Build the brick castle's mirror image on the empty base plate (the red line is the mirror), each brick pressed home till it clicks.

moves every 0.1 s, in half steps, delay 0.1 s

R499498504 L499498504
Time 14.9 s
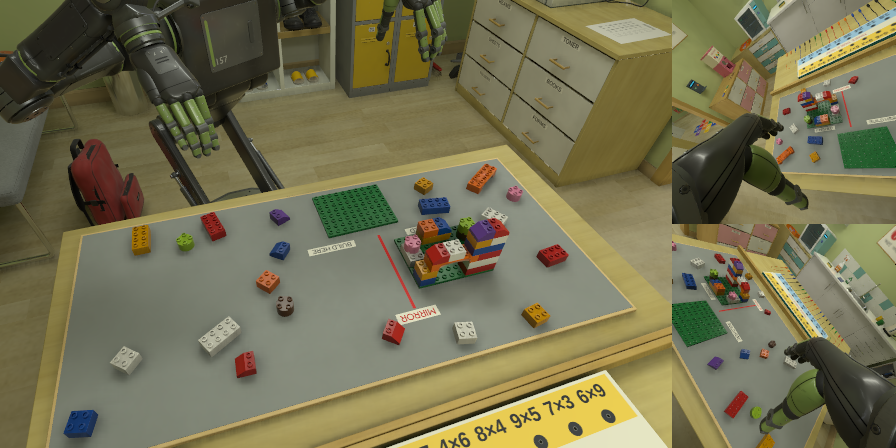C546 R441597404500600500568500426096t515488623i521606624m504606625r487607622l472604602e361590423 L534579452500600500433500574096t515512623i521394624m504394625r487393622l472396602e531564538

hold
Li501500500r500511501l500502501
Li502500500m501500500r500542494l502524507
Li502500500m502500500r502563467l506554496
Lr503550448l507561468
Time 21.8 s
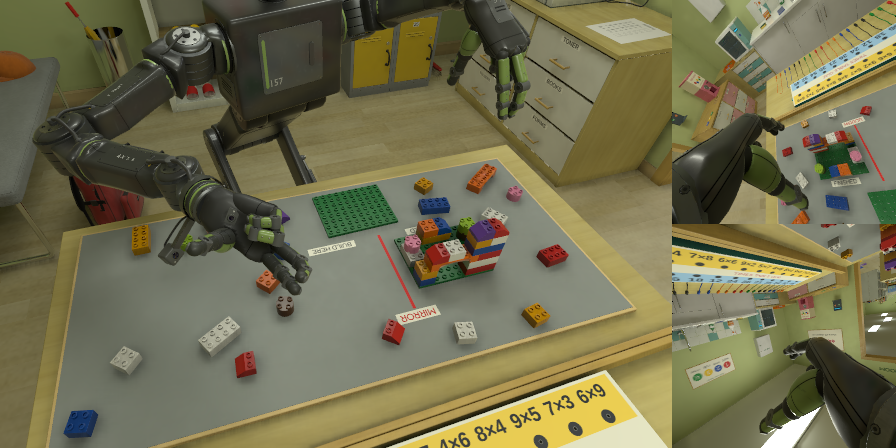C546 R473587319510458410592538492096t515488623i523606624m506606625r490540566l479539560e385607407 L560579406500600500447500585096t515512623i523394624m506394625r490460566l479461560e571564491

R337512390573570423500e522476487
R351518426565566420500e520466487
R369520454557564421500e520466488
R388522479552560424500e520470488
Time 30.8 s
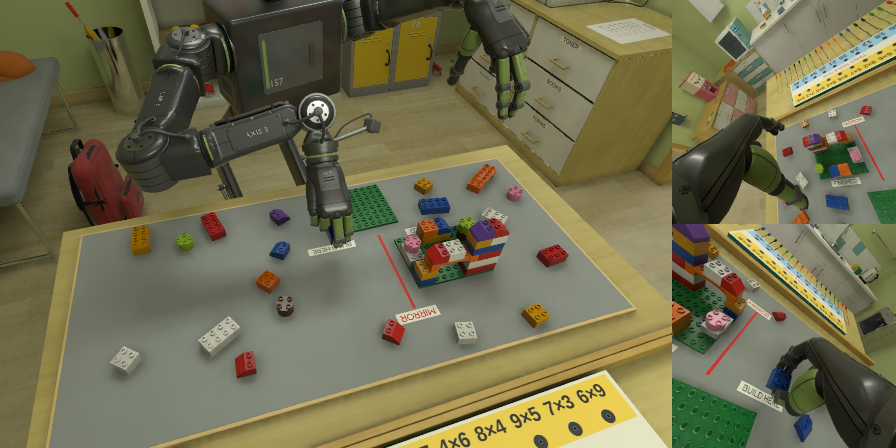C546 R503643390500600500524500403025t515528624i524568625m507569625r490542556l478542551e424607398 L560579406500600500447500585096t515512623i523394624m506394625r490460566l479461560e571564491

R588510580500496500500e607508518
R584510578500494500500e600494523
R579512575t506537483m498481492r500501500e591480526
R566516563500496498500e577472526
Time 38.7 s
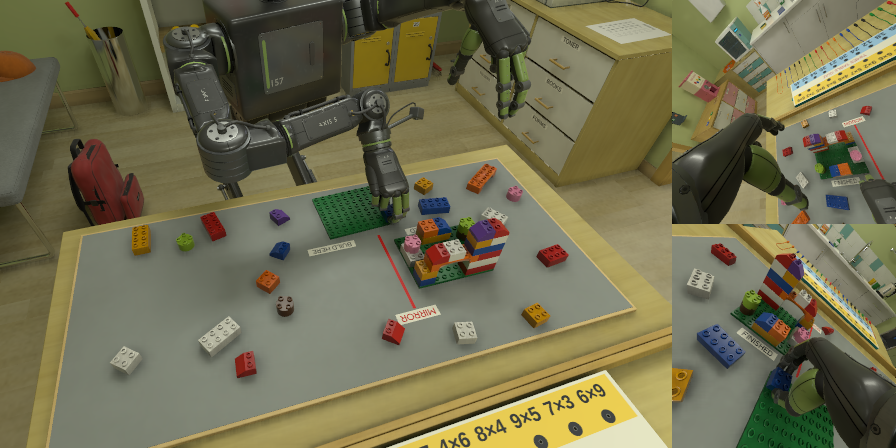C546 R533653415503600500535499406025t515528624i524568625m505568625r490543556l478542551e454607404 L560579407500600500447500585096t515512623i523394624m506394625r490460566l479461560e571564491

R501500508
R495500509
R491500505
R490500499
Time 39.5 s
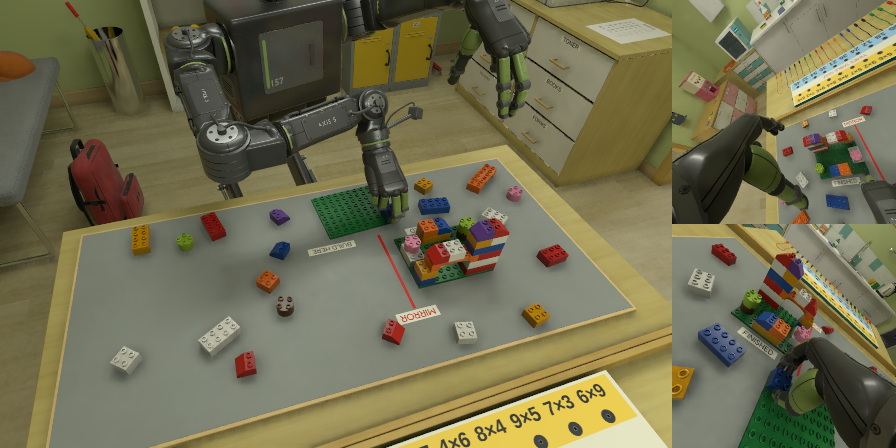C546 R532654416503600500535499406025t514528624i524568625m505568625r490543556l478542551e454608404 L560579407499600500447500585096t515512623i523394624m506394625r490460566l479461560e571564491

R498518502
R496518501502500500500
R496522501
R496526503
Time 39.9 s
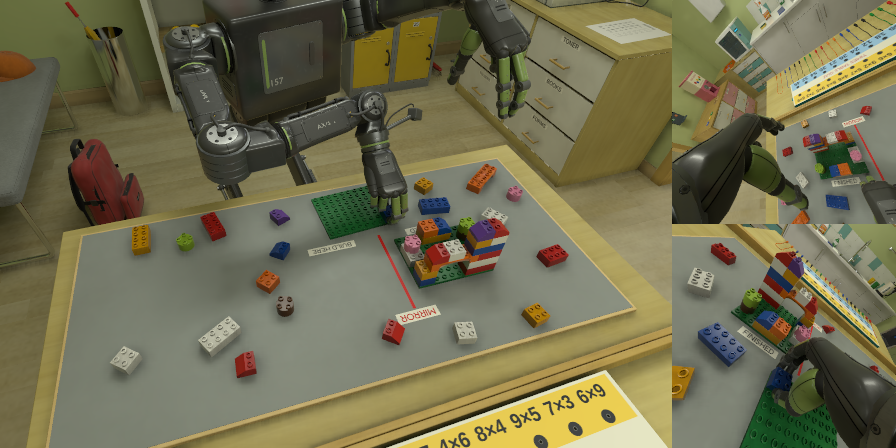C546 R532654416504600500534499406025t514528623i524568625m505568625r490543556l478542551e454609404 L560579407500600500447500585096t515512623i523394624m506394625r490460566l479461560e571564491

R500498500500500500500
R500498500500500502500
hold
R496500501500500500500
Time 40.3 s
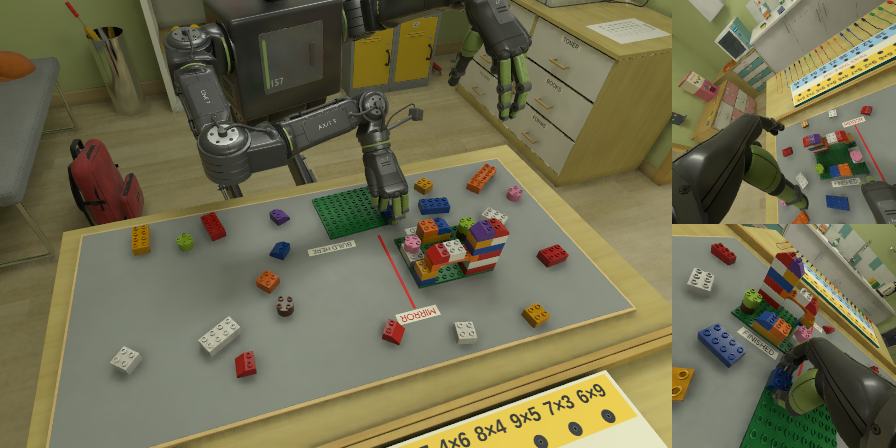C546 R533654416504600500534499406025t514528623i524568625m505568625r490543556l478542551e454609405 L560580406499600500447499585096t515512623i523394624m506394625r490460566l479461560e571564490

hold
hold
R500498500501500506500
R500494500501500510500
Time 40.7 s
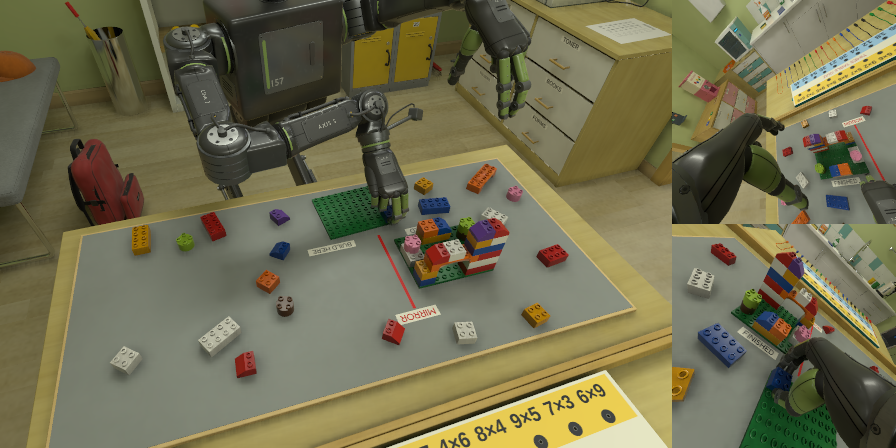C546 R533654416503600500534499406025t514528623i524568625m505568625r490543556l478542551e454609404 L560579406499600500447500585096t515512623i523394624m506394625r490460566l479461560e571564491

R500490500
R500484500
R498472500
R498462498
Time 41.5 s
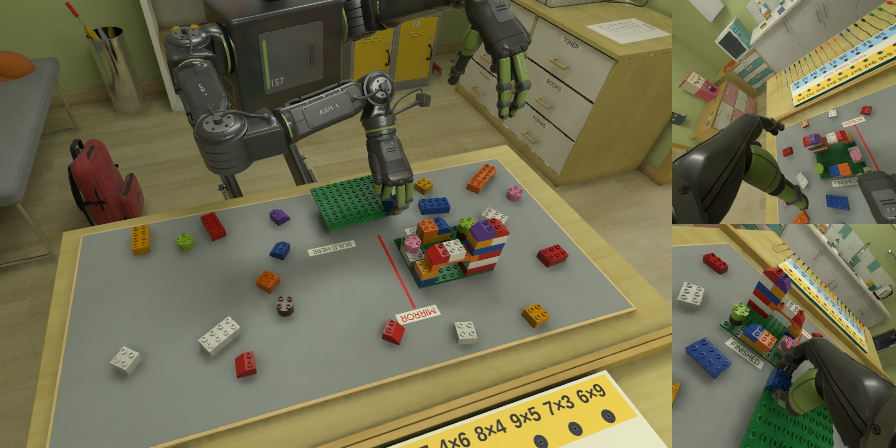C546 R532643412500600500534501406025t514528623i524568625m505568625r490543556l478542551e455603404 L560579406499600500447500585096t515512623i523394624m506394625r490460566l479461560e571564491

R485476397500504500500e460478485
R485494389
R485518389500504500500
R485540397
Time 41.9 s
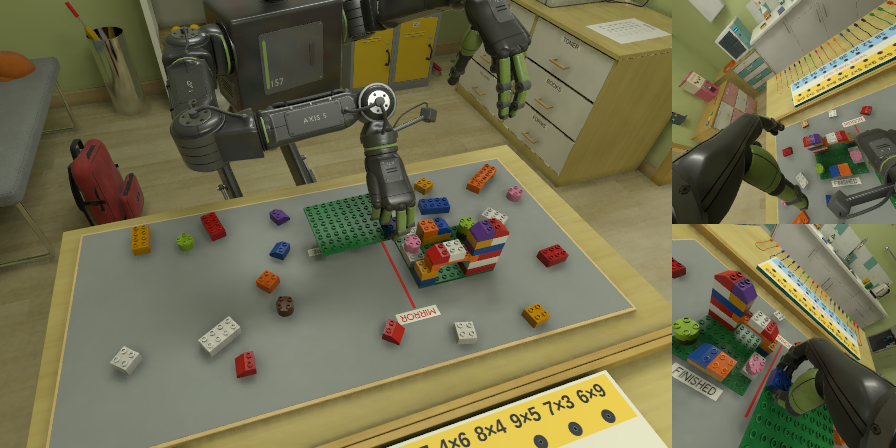C546 R529639387499600501532501405025t514528623i524568625m505568625r490543556l478542551e447599401 L560579406499600500447500585096t515512623i523394624m506394625r490460566l479461560e571564491

R487552414500502498500
R489552434498502498500
R491538460498502500500
R496522481
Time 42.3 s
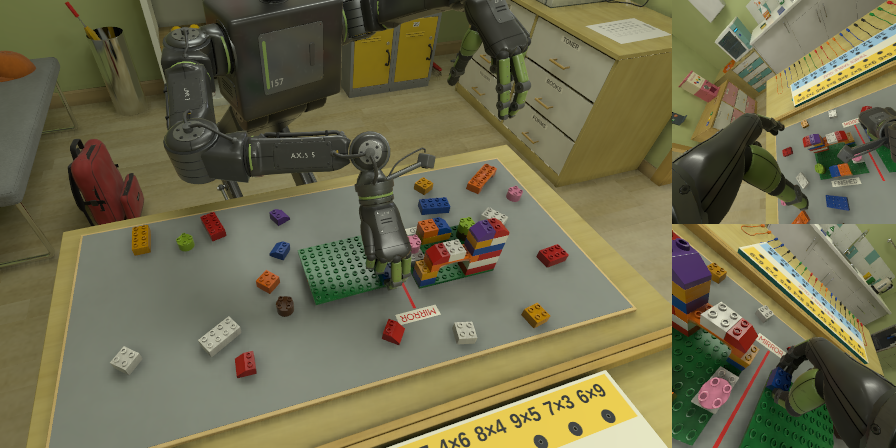C546 R527650369499600501530501405025t514528623i524568625m505568625r490543556l478542551e443604400 L560579406500600500447500585096t515512623i523394624m506394625r490460566l479461560e571564491

R499508494
hold
hold
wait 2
R499500504
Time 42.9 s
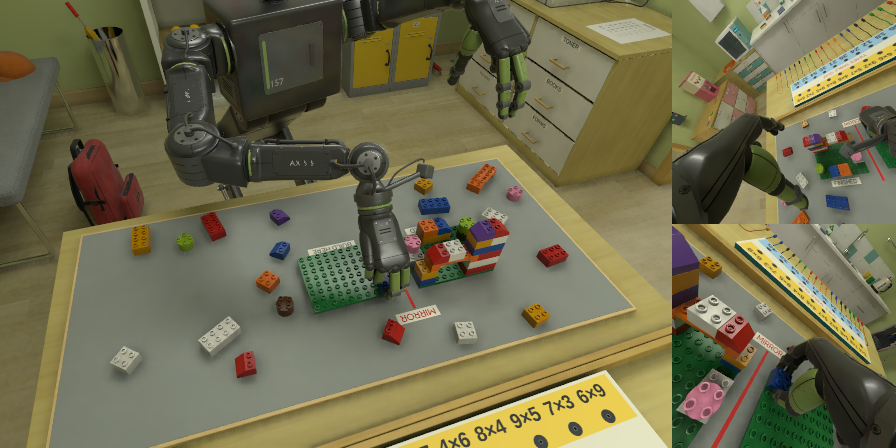C546 R526652367499600501530501405025t514528623i524568625m505568625r490543556l478542551e443606400 L560579406500600500447500585096t515512623i523394624m506394625r490460566l479461560e571564491

R497504506
R497506504498500500500
R498506502
R500504502
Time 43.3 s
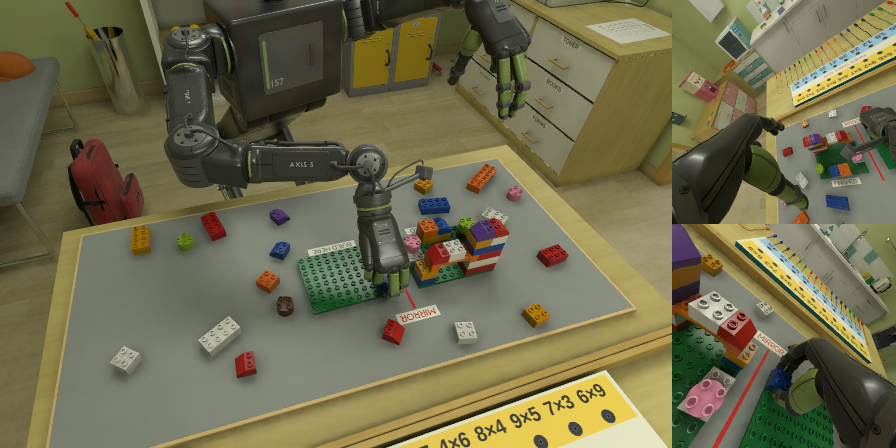C546 R526653368500600500530500405025t514528623i524568625m505568625r490543556l478542551e443606400 L560579406500600500447500585096t515512623i523394624m506394625r490460566l479461560e571564491

R500502502
R500502502
R498502502
R500498502
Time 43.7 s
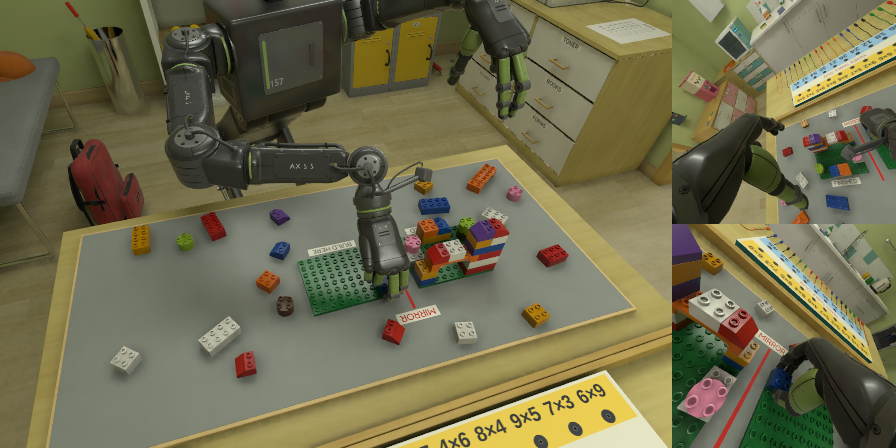C546 R526654368500600500530500405025t514528623i524568625m505568625r490543556l478542551e443607400 L560579406500600500447500585096t515512623i523394624m506394625r490460566l479461560e571564491

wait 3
R498498502
hold
Rt504533487i498484495m500484494
Rt501514496i499493498m500493498
Rt500499500i500501500m500501500
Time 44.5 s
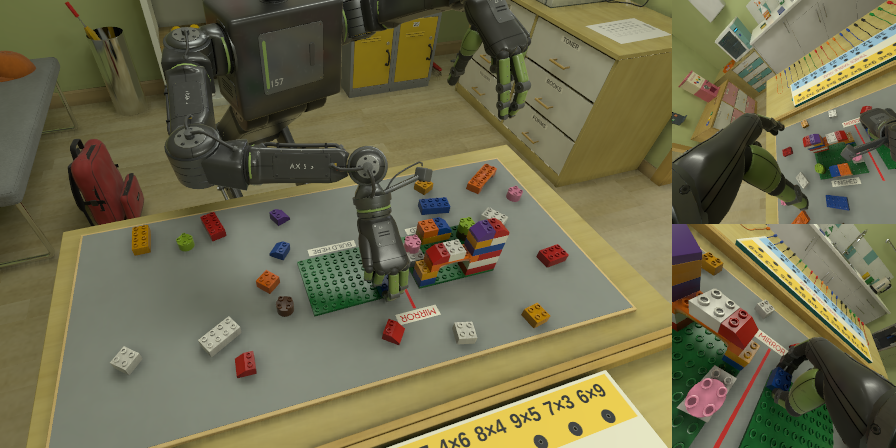C546 R526654368500600500530500405025t514528623i524568625m505568625r490543556l478542551e443607400 L560579406499600500447500585096t515512623i523394624m506394625r490460566l479461560e571564491

Rt500497500i500503500m500503500
Rt500497500i500504500m500504500
hold
Rt500494500i500504500m500504500r500500501l500500501
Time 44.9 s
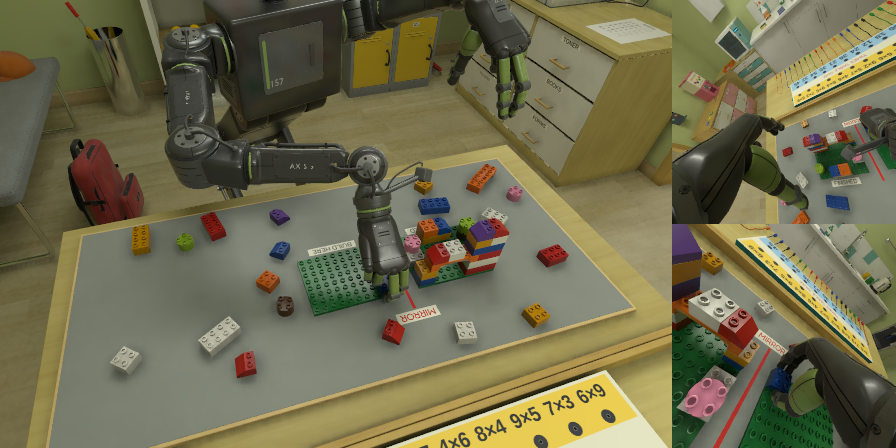C546 R526654368499600500530500405032t514525624i524571625m506572625r490543556l478542551e443607400 L560579406500600500447500585096t515512623i523394624m506394625r490460566l479461560e571564491

R500496502i500502500m500502500r500497503l501498503
R500492502t501494500i500502500m500502500r500497504l501497504
R500478502t501495500i500504500m500504500r500497504l500499504
R498464502r500500506l500499503
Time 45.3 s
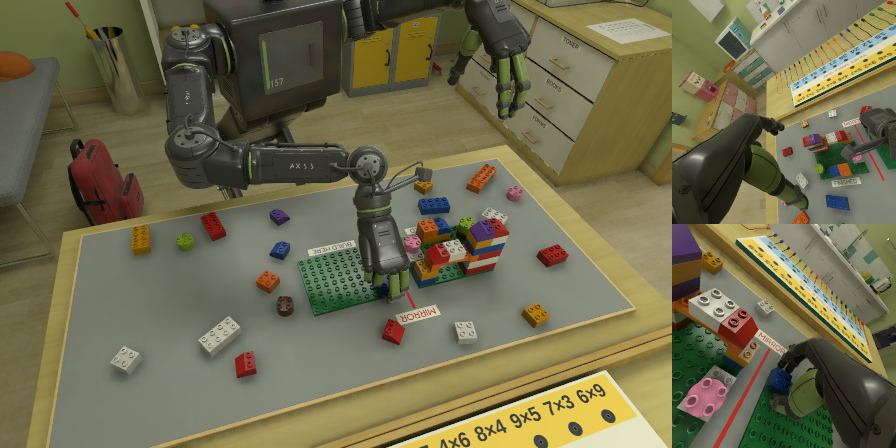C546 R526654368499600500530500405040t514520624i524575625m506575625r490541558l479541553e443607400 L560579406500600500447500585096t515512623i523394624m506394625r490460566l479461560e571564491

R487454504500496498500t500498501m501502500r500501504
R473452508500492500500r500501503l500500502
R448450515500484500500r500500502l500500502
R424448522500476500500
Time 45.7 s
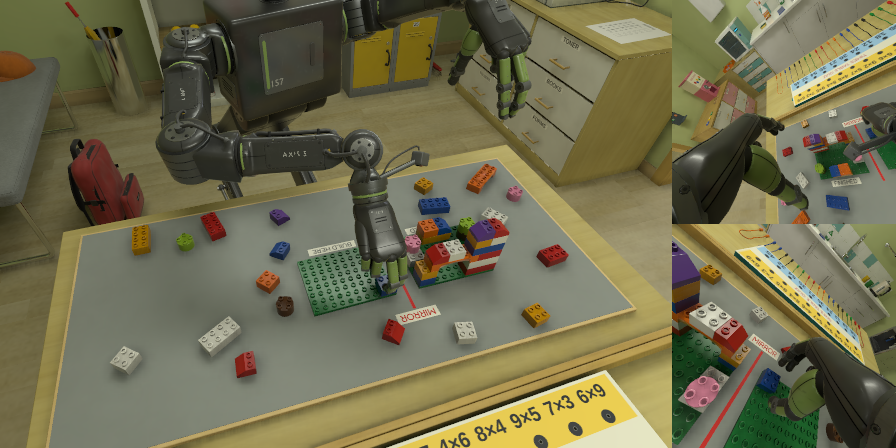C546 R524645369500600500532500405048t515515624i524578625m506578625r490541564l478539557e439603399 L560579406499600500447500585096t515512623i523394624m506394625r490460566l479461560e571564491

R404446528502472500500l501500501
R391446532502468500500l501500501e377478502
R387448533502466500500e373476511
R389448534502466500500
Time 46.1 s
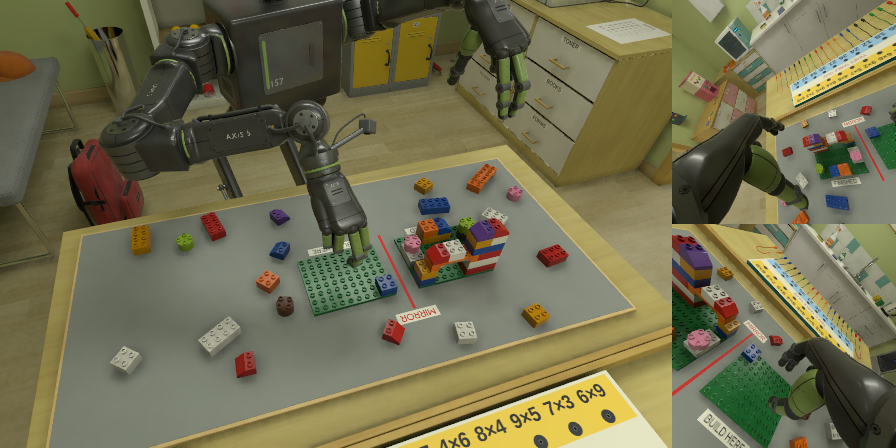C546 R504634374500600499551499414048t515516625i524578625m507578625r490540566l479539559e416599398 L560579406499600500447500585096t515512623i523394624m506394625r490460566l479461560e571564491

R388448536502464500500
R388450536502464500500
R389452534502466500500
R391456534502466500500
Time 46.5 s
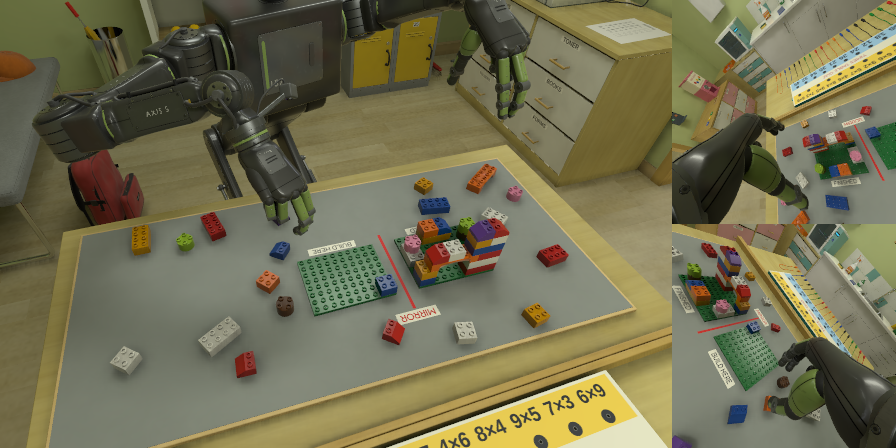C546 R479623381500600500572500431048t515516625i524578625m507578625r490540566l479539559e389597405 L560579406500600500447500585096t515512623i523394624m506394625r490460566l479461560e571564491

R395460534502466500500
R399464533502466500500
R412470527502472500500
R431476521502478500500
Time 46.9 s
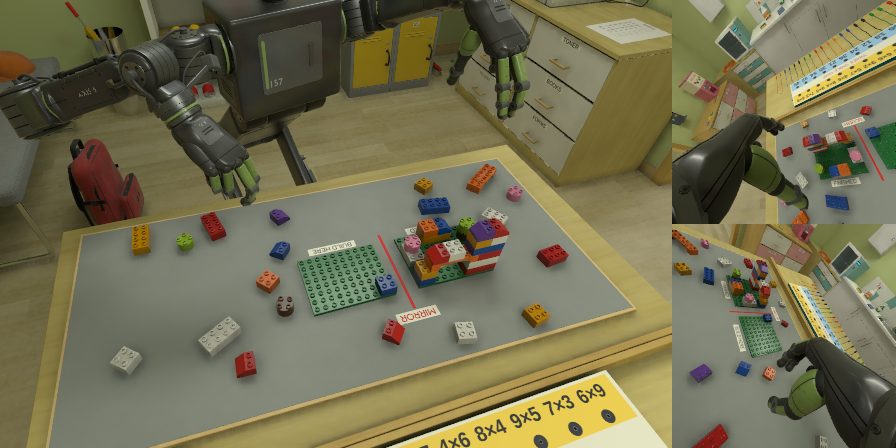C546 R455615389500600500587500451048t515516625i524578625m507578625r490540566l479539559e368596420 L560579406500600500447500585096t515512623i523394624m506394625r490460566l479461560e571564491

R456484514500484500500
R477492509500492500500
R491496505
hold
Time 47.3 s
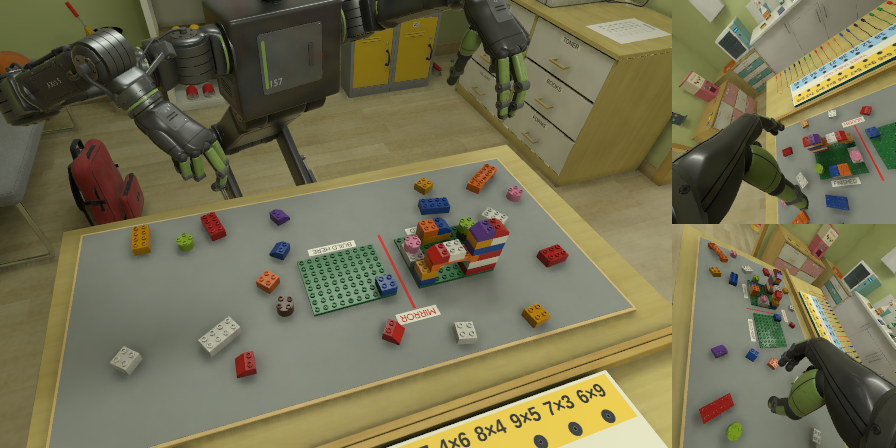C546 R445611392501600500592499461048t515516625i524578625m507578625r490540566l479539559e361595428 L560579406500600500447500585096t515512623i523394624m506394625r490460566l479461560e571565491

hold
hold
hold
R501496504
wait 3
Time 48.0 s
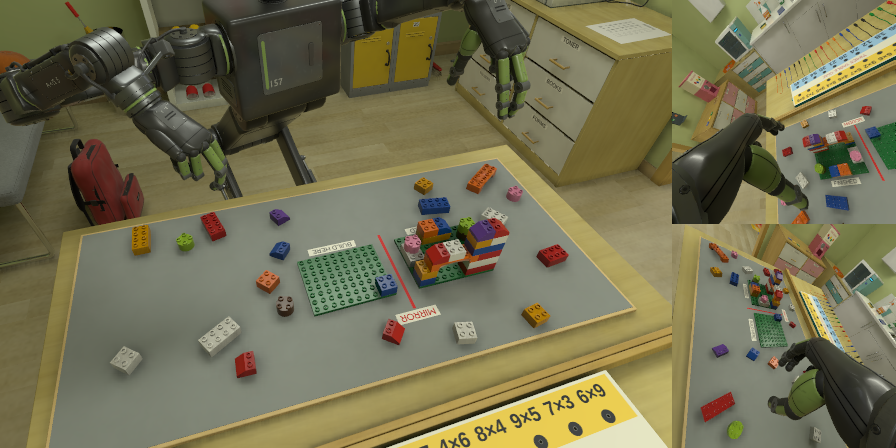C546 R444611392500600500592500462048t515516625i524578625m507578625r490540566l479539559e361595428 L560579406500600500447500585096t515512623i523394624m506394625r490460566l479461560e571565491

hold
L496500501499500504500
L490502501497498508500
L484504502496496512500e501496504
L478506501496496516500e503494506
R501498504 L472506500495494522500e503496506
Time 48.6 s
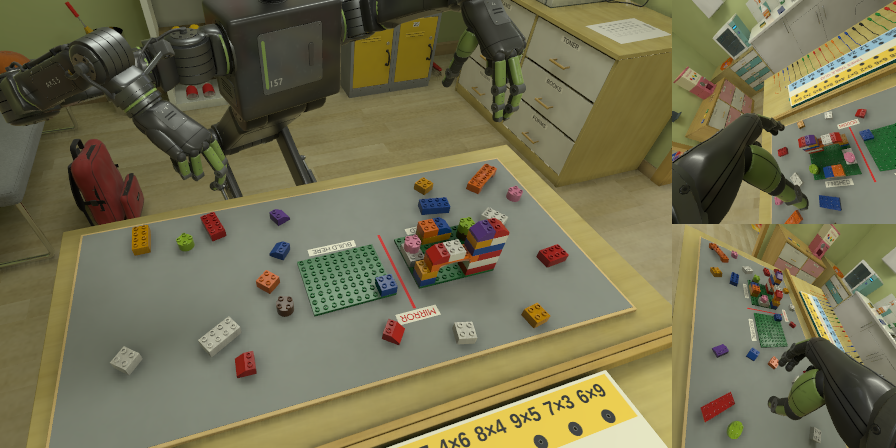C546 R444611392500600500592500462048t515516625i524578625m507578625r490540566l479539559e361595428 L557580406494600499446498584096t515512623i523394624m506394625r490460566l479461560e571565491

L467510502497494526500e505502507
L462512501496492530500e505500507
L455512502497488536500e505498509
L449510505499486540500e505496509
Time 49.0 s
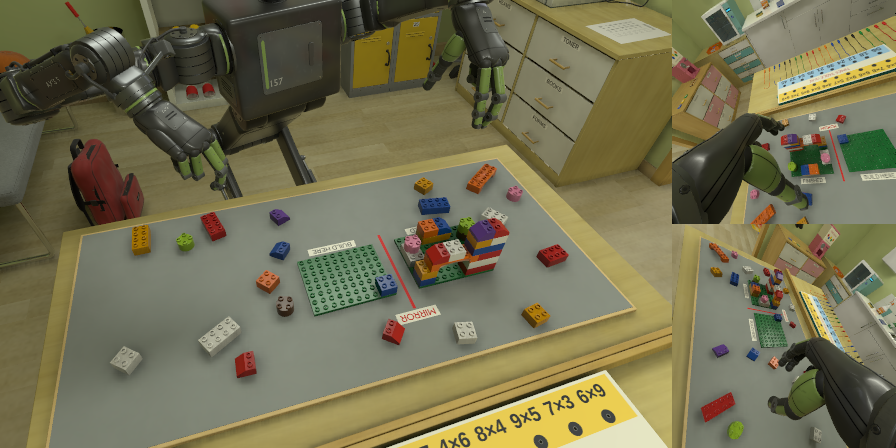C546 R444611392500600500592500462048t515516625i524578625m507578625r490540566l479539559e361595428 L550582405479598496443491582096t515512623i523394624m506394625r490460566l479461560e573564492

L445510507500484544500e507498511
L442508508503480551500e507498511
L440508512507476555500e508498513
L440504514512472560500e508498513
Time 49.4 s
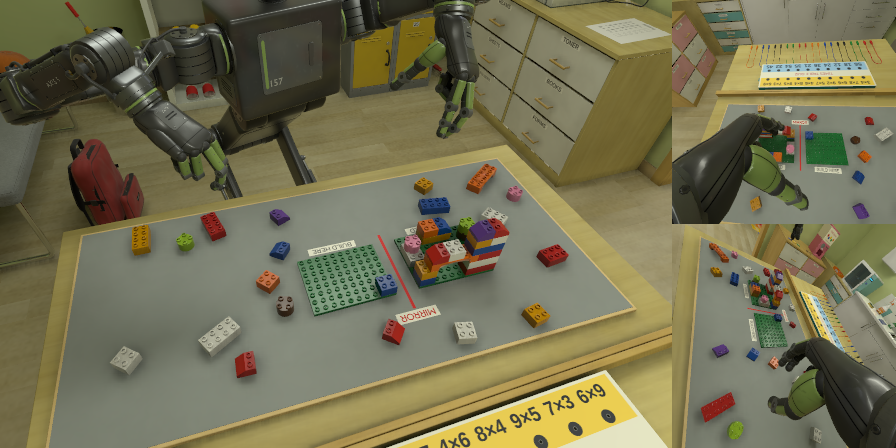C546 R444611392500600500592500462048t515516625i524578625m507578625r490540566l479539559e361595428 L537585405449586491440472575096t515512623i523394624m506394625r490460566l479461560e574564495

L441502516518468563500e508498513
L443498517523464568500e508498515
L445494517529462570500e508498517
L451492518535458573500e510500517
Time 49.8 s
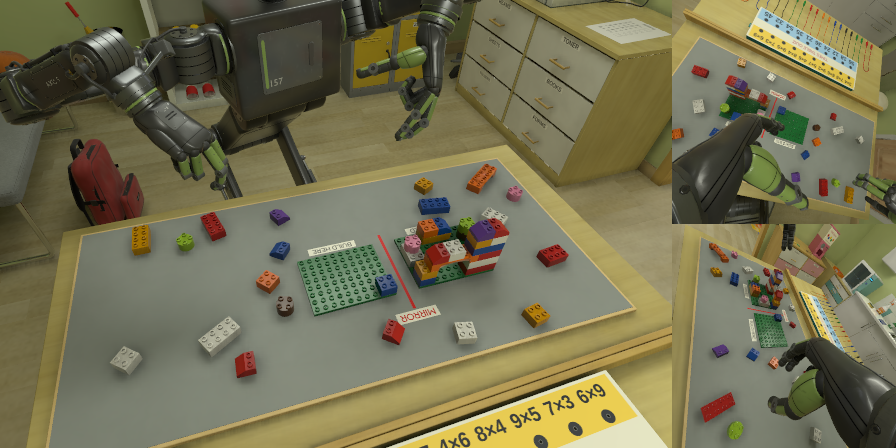C546 R444611392500600500592500462048t515516625i524578625m507578625r490540566l479539559e361595428 L521585408415550481448432552096t515512623i523394624m506394625r490460566l479461560e576563498

L457490517542452576500e512500518
L468490514552450578500e510498517
L478492511558448580500e510498519
L485492506564446581500e510500519
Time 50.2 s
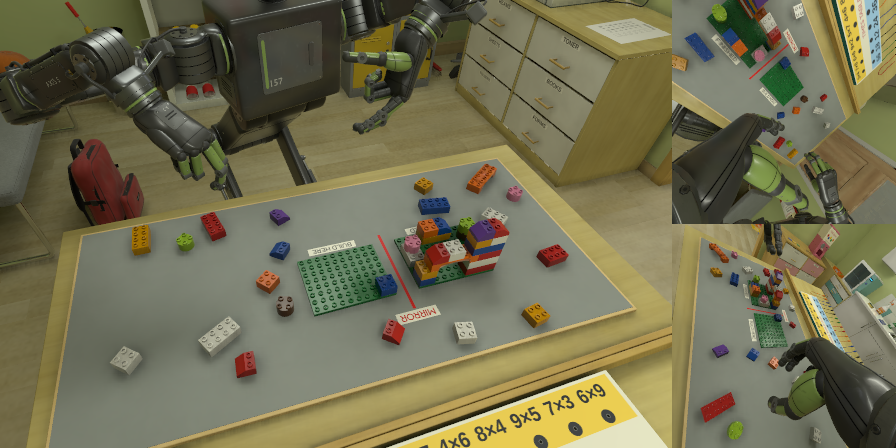C546 R445611392500600500592500462048t515516625i524578625m507578625r490540566l479539559e361595428 L511581410410507458487401511096t515512623i523394624m506394625r490460566l479461560e578562502

L496484499564448583500e512502520
L508460485547452585500e512506518
L526428469525454582500e514512518
L548410458510454576500e512514514
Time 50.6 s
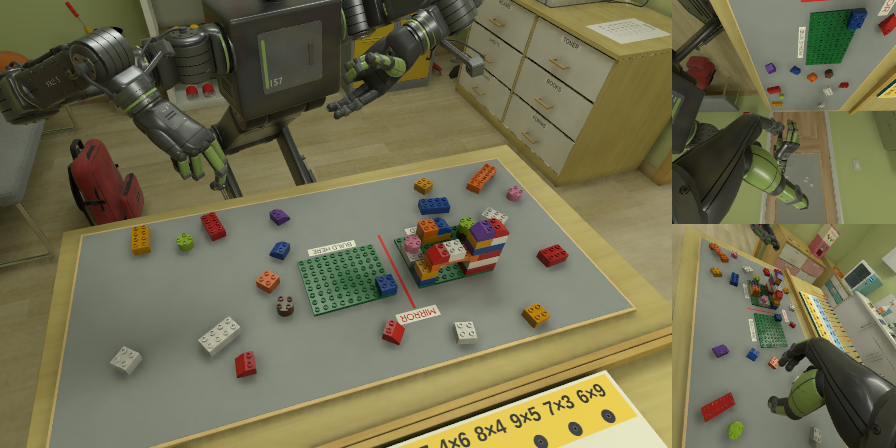C546 R444611392500600500592500462048t515516625i524578625m507578625r490540566l479539559e361595428 L511576407439483423552418476096t515512623i523394624m506394625r490460566l479461560e580563507

L571412455505450571500e512514514
L588430457509448568500e514516514
L601452465516448565500e514516514
L609476472520450563500e512516514
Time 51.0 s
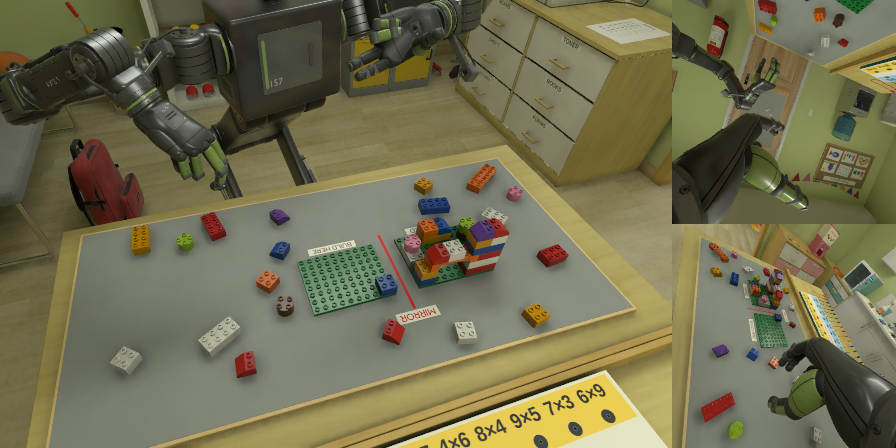C546 R444611392500600500592500462048t515516625i524578625m507578625r490540566l479539559e361595428 L528558396487469406592461500096t515512623i523394624m506394625r490460566l479461560e583565510

L609502482526452560500
L604524492533454557500
L596540503537456553500e510514513
L583556513542460552500e510516513
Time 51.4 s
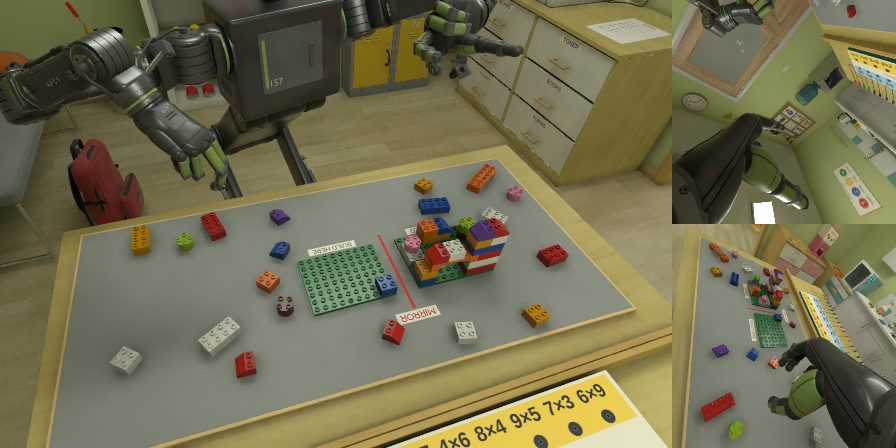C546 R444611392500600500592500462048t515516625i524578625m507578625r490540566l479539559e361595428 L550559391528489405596497528096t515512623i523394624m506394625r490460566l479461560e585568514

L565566525544466548500e510516513
L550574535547472545500e509514511
L535576543547476543500e507510511
L520574549547482541500e506510513
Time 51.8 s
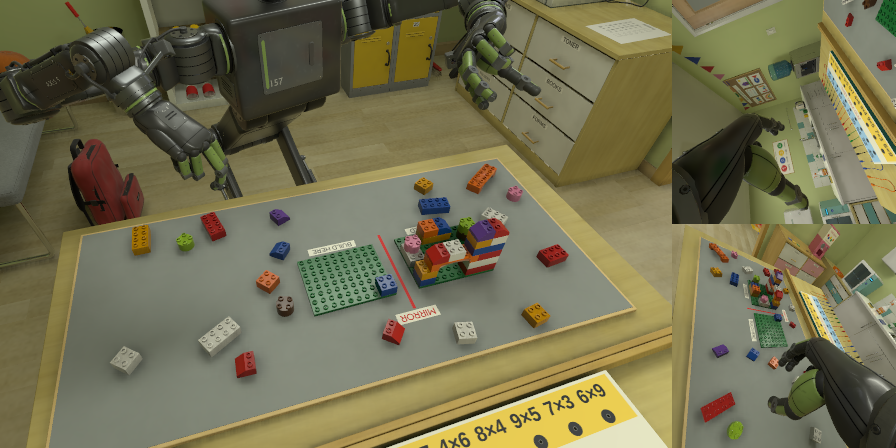C546 R445611392500600500592500462048t515516625i524578625m507578625r490540566l479539559e361595428 L569577397550539423578518560096t515512623i523394624m506394625r490460566l479461560e588571517

L505570555547488539500e506508513
L494564560548492535500e505508509
L486554563544496532500
L479544564542498530500
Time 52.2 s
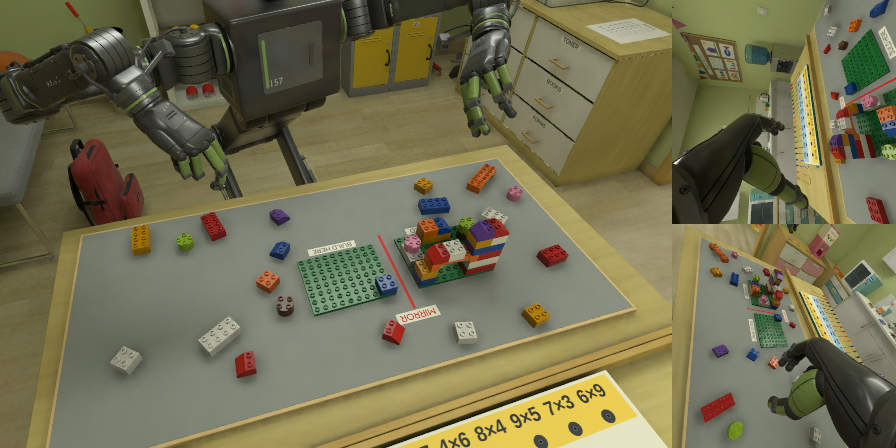C546 R445611392500600500592500462048t515516625i524578625m507578625r490540566l479539559e361595428 L569594410539576449567515573096t515512623i523394624m506394625r490460566l479461560e589574520

L475536563539502527500
L474528561535504525500
L474520557531504522500
L475514553530506520500
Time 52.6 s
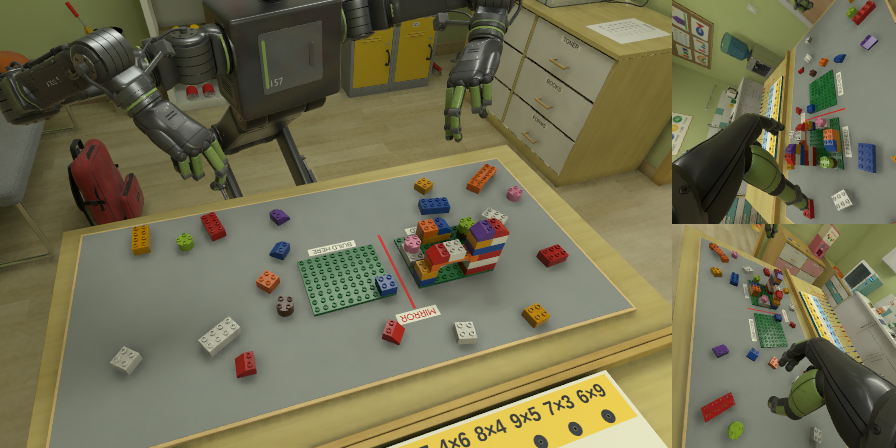C546 R444611392500600500592500462048t515516625i524578625m507578625r490540566l479539559e361595428 L563604424521594474565506576096t515512623i523394624m506394625r490460566l479461560e590576522

L475510549526508518500
L480504542520506515500e501500506
L483502536517506512500e501498508
L488500531513506510500
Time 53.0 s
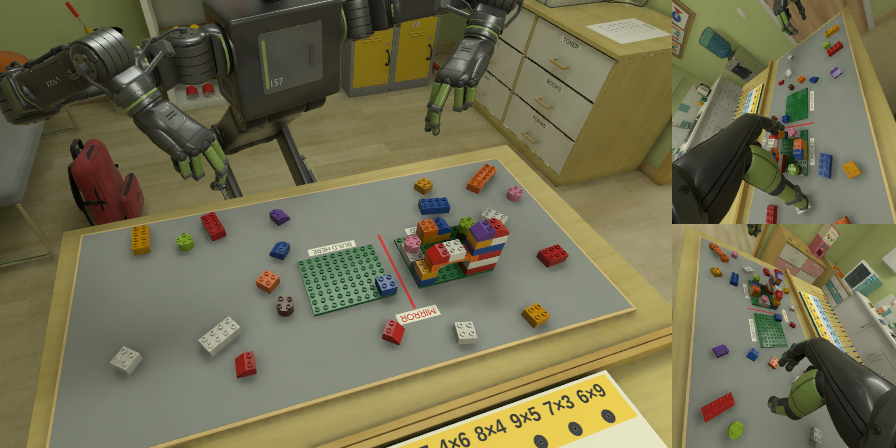C546 R445611392500600500592500462048t515516625i524578625m507578625r490540566l479539559e361595428 L558606434508599491568502573096t515512623i523394624m506394625r490460566l479461560e591576524

L491500523509504507500
L494498513507502505500
L497498508
hold
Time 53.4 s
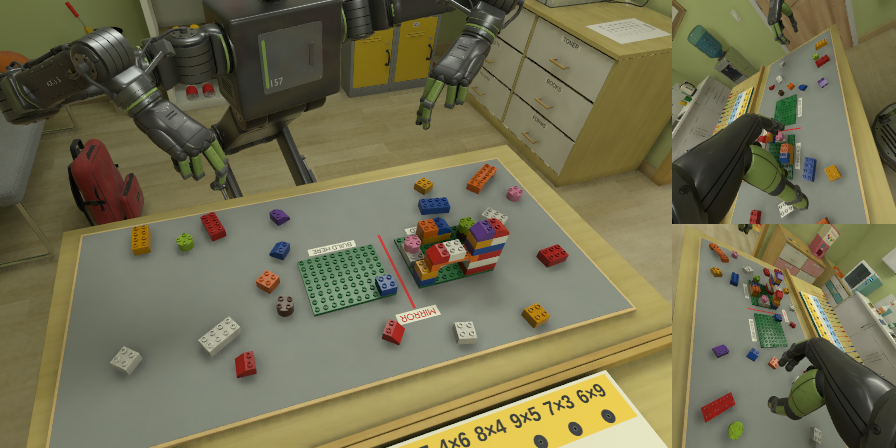C546 R445611392500600500592500462048t515516625i524578625m507578625r490540566l479539559e361595428 L555606441501600500571500571096t515512623i523394624m506394625r490460566l479461560e591577524

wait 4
L502498502
hold
hold
L499516504t500495501i500508501m500506500
L499538504t500488501i500515501m500512500
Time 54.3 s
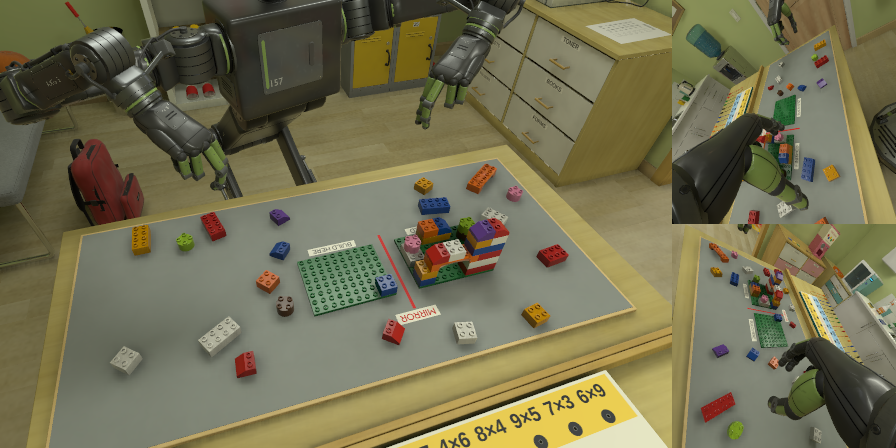C546 R445611392500600500592500462048t515516625i524578625m507578625r490540566l479539559e361595428 L555606441500600500571499571096t515512623i523394624m506394625r490460566l479461560e591577524

L502558502t500487501i501514501m500512500
L502570500t500487500i501511500m500512500e507524509
L500582500t500488500i500511500m500512500e507528509
L500588502t500487500i500511500m500512500e507534507
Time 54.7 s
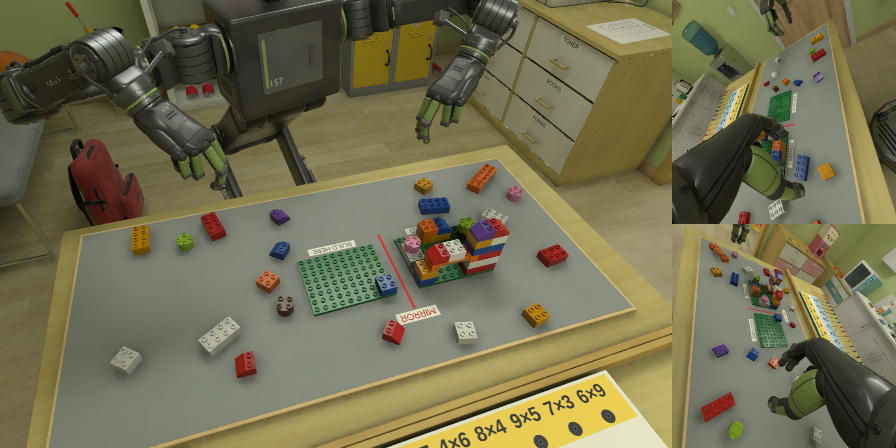C546 R445611392500600500592500462048t515516625i524578625m507578625r490540566l479539559e361595428 L554618441500600501571499571074t515498624i524411626m506408625r490460566l479461560e592581526

L500588502t500495500i500501500m500502500e506532503
L500584502t501482498i499507499m500507499r500500498l500499498
L502576502t500499500i500502500m500502500r500500499l501500500
L502566502t501484498i499511499m500511499r500500498l500500499
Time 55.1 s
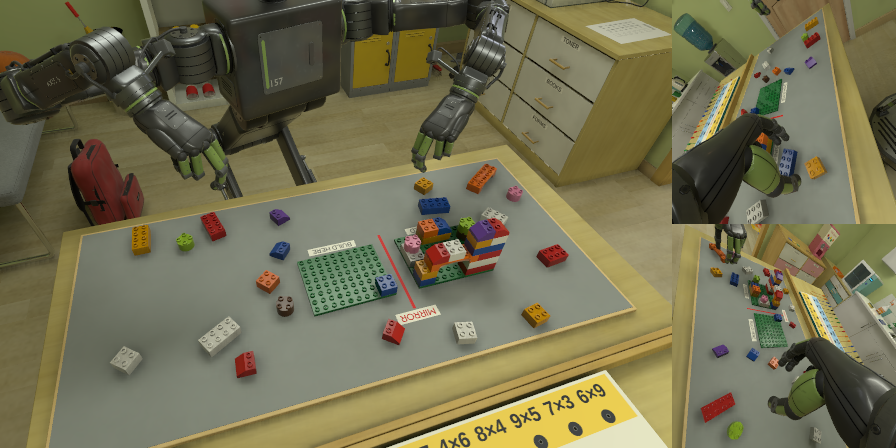C546 R445611392500600500592500462048t515516625i524578625m507578625r490540566l479539559e361595428 L554638441500600501571499571052t515485624i524419625m506417625r490460566l478461559e594589526

L500542502498502500500t499505500i500499500m501502500r500500501l500500501
L499522504t499505500
Lt499508501
L500500502
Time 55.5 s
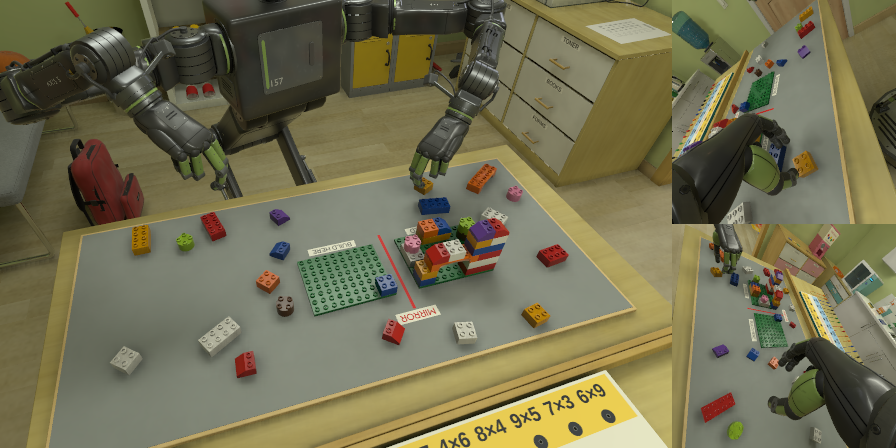C546 R445611392500600500592500462048t515516625i524578625m507578625r490540566l479539559e361595428 L554648441500600500571500570040t515479624i523425625m506424625r490460565l478461559e594593526

hold
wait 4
L501498508500500502500
L502500514502500502500
L502504516504502501500
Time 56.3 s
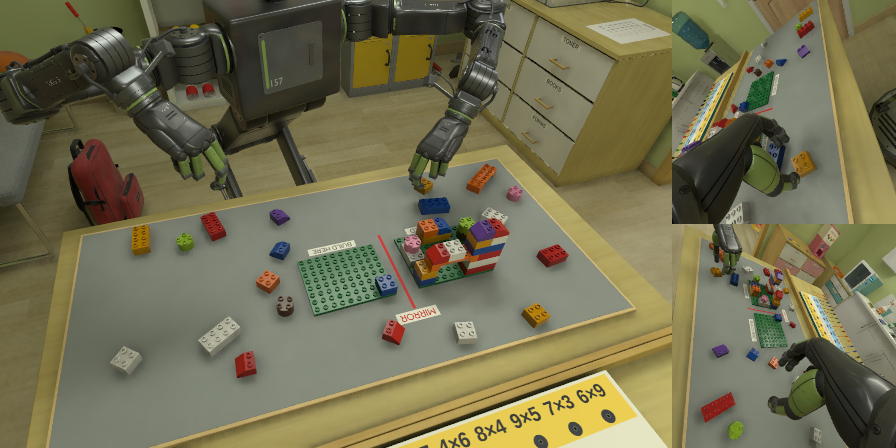C546 R444611392500600500592500462048t515516625i524578625m507578625r490540566l479539559e361595428 L554649441500600500571500570048t515485624i523422625m507422625r490460566l478461559e594594527

L502508514t500498500
L501518510t501493499i500502500m499502500r500500499l500500499
L501528504t500497500i500504500m500503500r499500500l501500500
L500528502t501491499i500504500m500504500r500500499l501500499e499506494
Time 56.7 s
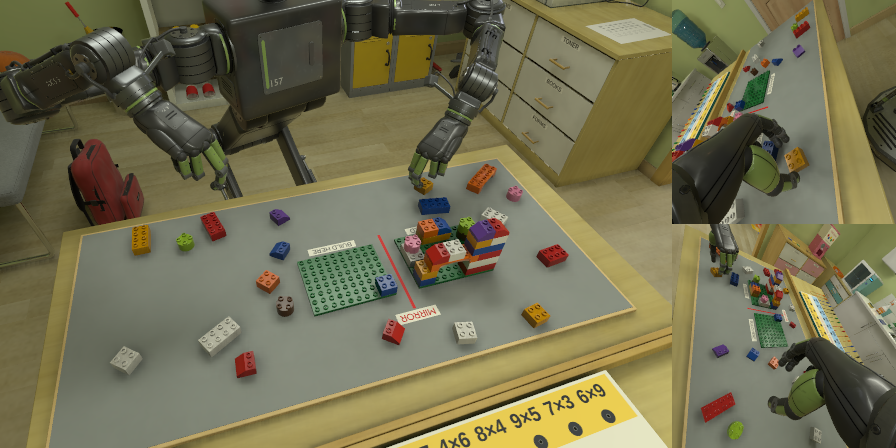C546 R445611392500600500592500462048t515516625i524578625m507578625r490540566l479539559e361595428 L555650444499600502572499570047t515484624i523422625m507422625r490460566l478461559e594595528

L500524502t500499500i500504500m500503500r500500501l500500501e500504498
L500514502t500491498i500504499m500504499r500500499l500500499e500502500
L500506502t499499500i500504500m500504500r500500501l500500501
L500502502t500492501i500510501m500511501
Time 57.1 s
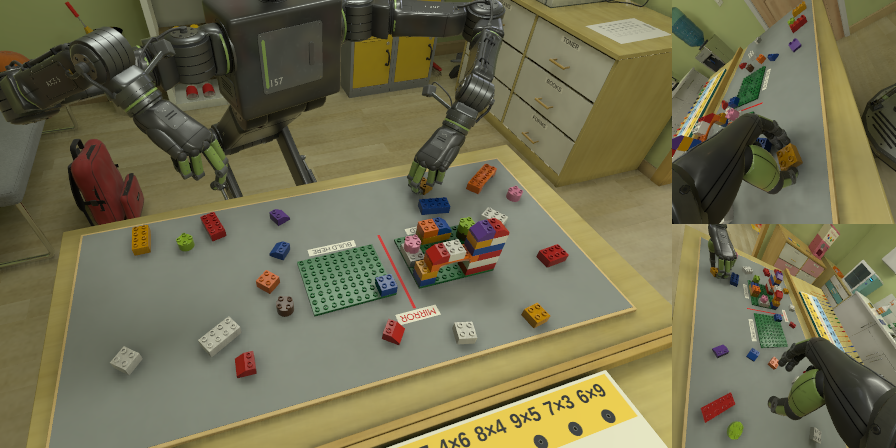C546 R445611392500600500592500462048t515516625i524578625m507578625r490540566l479539559e361595428 L555656444499600502572499570035t516477624i523427625m506426625r490460566l479461559e594596528

Lt500505501i500510501m500510501
Lt500496499i500502499m500501499
Lt502478493i499506497m499506496r500500497l500500498
Lt504461485i498511495m499511494l501500497
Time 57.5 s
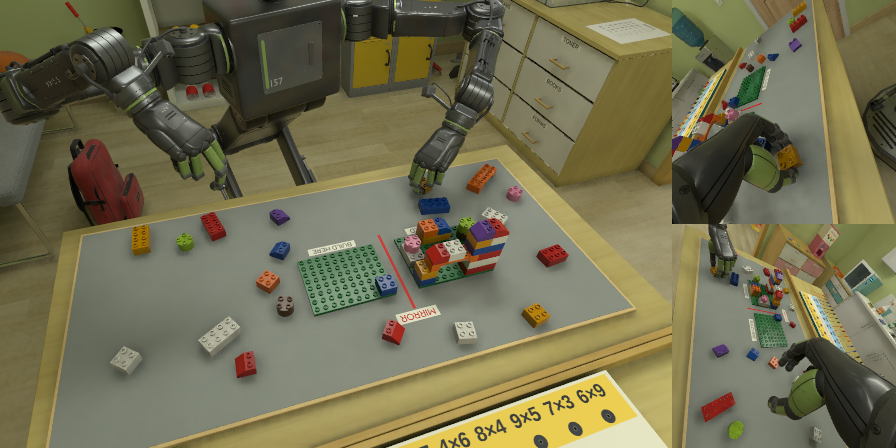C546 R444611392500600500592500462048t515516625i524578625m507578625r490540566l479539559e361595428 L554657444499600502572499570029t515478624i524434626m507434626r490460567l479461560e594596528

Lt505461483i498516494m499516493r500500497
L500494502t504462483i498521493m499520492r500500497l501499497
L500486500r500500497
L501470494500492500500r500500497l500500498
